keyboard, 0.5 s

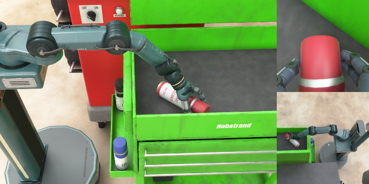R 231 984 732, 59 74 -33, -63 17 -75, 59, tips 0 -40 122, 10 33 123, -10 33 123. Camera 1856, -1 77 64, 100 1 0

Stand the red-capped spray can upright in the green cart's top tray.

> a27 r69 w22 k2 q4 l1 x15
